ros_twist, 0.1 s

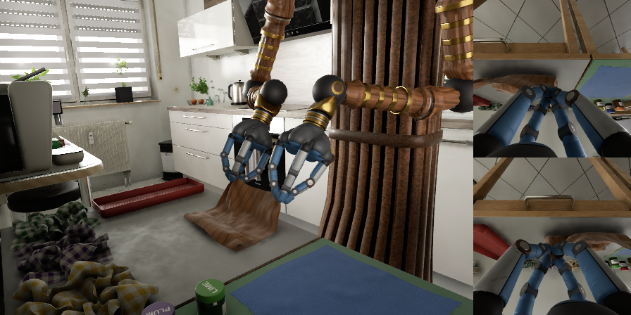R 492 -91 843, 58 0 -81, 58 71 41, 9, tips 0 -15 177, 13 0 176, 0 14 175, -8 0 173. L 493 110 843, 58 0 -82, -57 71 -41, 1, tips 0 8 181, 11 0 179, 1 -12 179, -8 -3 183. Base. Camera 1007 630 1100, -58 -79 -22, -80 60 -5

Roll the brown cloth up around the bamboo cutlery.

right_twist: {linear: {x: 0.021, y: 0.004, z: 0.014}, angular: {x: -0.03, y: 0.09, z: 0.00}}
right_gripper: {position: 0.000}
right_thumb: {thumb_x: 0.000, thumb_y: 0.000, thumb_z: 0.000}
right_index: {index_x: 0.000, index_y: 0.000, index_z: 0.000}
right_middle: {middle_x: 0.000, middle_y: 0.000, middle_z: 0.000}
right_ring: {ring_x: 0.000, ring_y: 0.000, ring_z: 0.000}
left_twist: {linear: {x: 0.016, y: 0.003, z: 0.013}, angular: {x: -0.03, y: 0.11, z: -0.01}}
left_gripper: {position: 0.000}
left_thumb: {thumb_x: 0.000, thumb_y: 0.000, thumb_z: 0.000}
left_index: {index_x: 0.000, index_y: 0.000, index_z: 0.000}
left_middle: {middle_x: 0.000, middle_y: 0.000, middle_z: 0.000}
left_ring: {ring_x: 0.000, ring_y: 0.000, ring_z: 0.000}
cmd_vel: {linear: {x: 0.000, y: 0.000}, angular: {z: 0.00}}
